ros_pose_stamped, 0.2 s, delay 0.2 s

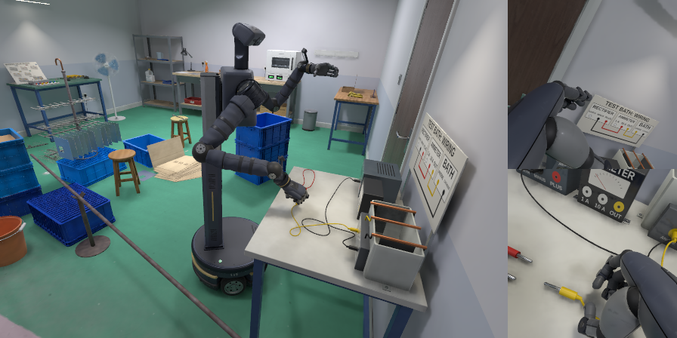R 265 -427 40, 14 33 -93, 92 -38 0, 10, tips 18 29 106, 17 65 108, 6 43 74, -10 40 66, -21 39 59. L 523 43 553, -16 -95 -26, -93 24 -27, 96, tips 15 12 123, 21 -106 124, 4 -106 125, -13 -107 122, -28 -104 102. Base. Camera -119 -1410 699, 16 88 -44, 99 -16 4
right_pose: {position: {x: 0.2654, y: -0.4267, z: 0.0403}, orientation: {x: -0.818, y: -0.546, z: -0.151, w: 0.102}}
right_gripper: {position: 0.0100}
right_thumb: {thumb_x: 0.0176, thumb_y: 0.0292, thumb_z: 0.1063}
right_index: {index_x: 0.0174, index_y: 0.0652, index_z: 0.1078}
right_middle: {middle_x: 0.0064, middle_y: 0.0432, middle_z: 0.0740}
right_ring: {ring_x: -0.0101, ring_y: 0.0399, ring_z: 0.0657}
right_little: {little_x: -0.0212, little_y: 0.0390, little_z: 0.0594}
left_pose: {position: {x: 0.5234, y: 0.0429, z: 0.5534}, orientation: {x: 0.420, y: -0.675, z: 0.453, w: 0.403}}
left_gripper: {position: 0.0960}
left_thumb: {thumb_x: 0.0150, thumb_y: 0.0120, thumb_z: 0.1231}
left_index: {index_x: 0.0211, index_y: -0.1056, index_z: 0.1242}
left_middle: {middle_x: 0.0040, middle_y: -0.1062, middle_z: 0.1253}
left_ring: {ring_x: -0.0126, ring_y: -0.1069, ring_z: 0.1215}
left_little: {little_x: -0.0281, little_y: -0.1044, little_z: 0.1022}
base: {forward: 0.0000, left: 0.0000, turn_left: 0.000}

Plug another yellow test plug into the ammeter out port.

right_pose: {position: {x: 0.2778, y: -0.4111, z: 0.0188}, orientation: {x: -0.816, y: -0.549, z: -0.151, w: 0.103}}
right_gripper: {position: 0.0101}
right_thumb: {thumb_x: 0.0176, thumb_y: 0.0291, thumb_z: 0.1063}
right_index: {index_x: 0.0177, index_y: 0.0657, index_z: 0.1075}
right_middle: {middle_x: 0.0064, middle_y: 0.0433, middle_z: 0.0742}
right_ring: {ring_x: -0.0101, ring_y: 0.0398, ring_z: 0.0657}
right_little: {little_x: -0.0209, little_y: 0.0391, little_z: 0.0594}
left_pose: {position: {x: 0.5236, y: 0.0429, z: 0.5533}, orientation: {x: 0.420, y: -0.675, z: 0.453, w: 0.403}}
base: {forward: -0.0001, left: 0.0000, turn_left: 0.000}
